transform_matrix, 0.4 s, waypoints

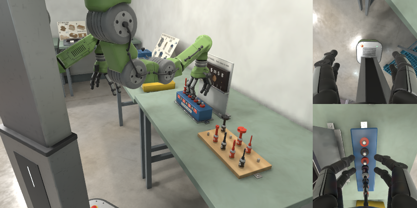R 588 -306 127, 0 0 -100, -78 62 0, 45, tips 18 -31 147, 18 30 147, -18 31 147, -18 -31 147. L 307 84 167, 0 0 -100, 0 -100 0, 126, tips 18 74 147, 18 -74 147, -18 -74 147, -18 74 147. Base. Camera -438 -663 588, 77 46 -44, 52 -86 0
right matrix: -0.622 -0.783 0.003 0.588 -0.783 0.622 0.002 -0.306 -0.003 -0.001 -1.000 0.127; gripper: 0.045; thumb: 0.018 -0.031 0.147; index: 0.018 0.030 0.147; middle: -0.018 0.031 0.147; ring: -0.018 -0.031 0.147
left matrix: 1.000 0.000 -0.002 0.307 0.000 -1.000 0.000 0.084 -0.002 0.000 -1.000 0.167; gripper: 0.126; thumb: 0.018 0.074 0.147; index: 0.018 -0.074 0.147; middle: -0.018 -0.074 0.147; ring: -0.018 0.074 0.147
base: 0.000 0.000 0.000

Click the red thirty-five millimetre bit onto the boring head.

right matrix: -0.623 -0.783 -0.001 0.491 -0.783 0.623 0.002 -0.438 -0.001 0.002 -1.000 0.132
left matrix: 1.000 0.000 -0.002 0.307 0.000 -1.000 0.001 0.083 -0.002 -0.001 -1.000 0.167
